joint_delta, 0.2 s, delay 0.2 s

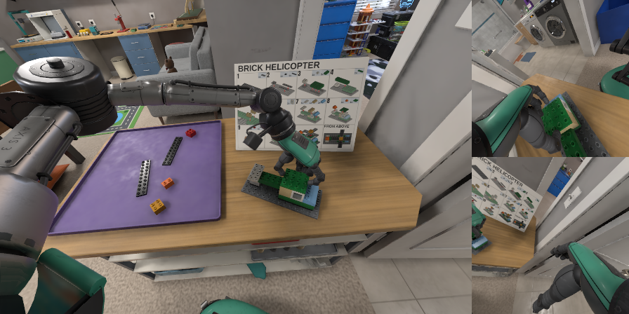R joints 76 79 -13 129 -89 107 -137, 389 -303 357, 0 0 -100, 100 -1 0, 96, tips 15 -12 123, 21 106 124, 4 106 125, -13 107 122, -28 104 102. L joints 111 36 -108 97 124 -50 -52, 485 11 82, 0 1 -100, 13 99 1, 39, tips 14 -10 116, 15 -84 116, 7 -44 68, -10 -41 60, -22 -41 54. Torso joints 167. Base. Camera 179 32 460, 63 30 -71, 36 -93 -8

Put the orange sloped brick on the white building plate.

L506506510503506488504501t500501499i500499500m500501506r500501506l500501505 B500500500
